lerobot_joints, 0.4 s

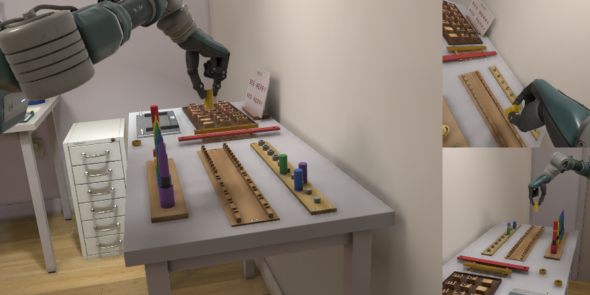R joints 97 42 -80 110 77 -72 38, 534 -23 1005, 1 0 -100, 84 54 1, 5, tips 15 33 124, 16 61 125, 7 45 63, -10 41 57, -22 41 51. Torso joints 598. Base. Camera 526 -985 1177, 3 95 -30, 100 -5 -7
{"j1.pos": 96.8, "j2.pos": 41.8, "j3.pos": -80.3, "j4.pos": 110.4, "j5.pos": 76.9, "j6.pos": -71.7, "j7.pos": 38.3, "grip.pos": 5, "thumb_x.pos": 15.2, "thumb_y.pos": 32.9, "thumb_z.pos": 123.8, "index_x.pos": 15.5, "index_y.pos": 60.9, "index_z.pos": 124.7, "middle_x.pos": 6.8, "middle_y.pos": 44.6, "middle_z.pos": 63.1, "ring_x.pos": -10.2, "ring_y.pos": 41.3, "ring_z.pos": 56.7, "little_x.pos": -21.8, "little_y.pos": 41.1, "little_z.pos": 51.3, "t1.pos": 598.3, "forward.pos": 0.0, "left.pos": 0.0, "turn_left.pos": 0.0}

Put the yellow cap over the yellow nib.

{"j1.pos": 99.4, "j2.pos": 41.0, "j3.pos": -78.2, "j4.pos": 125.7, "j5.pos": 76.5, "j6.pos": -78.1, "j7.pos": 54.2, "grip.pos": 0, "thumb_x.pos": 16.3, "thumb_y.pos": 42.2, "thumb_z.pos": 121.1, "index_x.pos": 16.5, "index_y.pos": 53.2, "index_z.pos": 122.4, "middle_x.pos": 6.8, "middle_y.pos": 44.6, "middle_z.pos": 63.0, "ring_x.pos": -10.1, "ring_y.pos": 42.8, "ring_z.pos": 56.0, "little_x.pos": -21.6, "little_y.pos": 41.8, "little_z.pos": 50.6, "t1.pos": 597.8, "forward.pos": 0.0, "left.pos": 0.2, "turn_left.pos": 0.0}
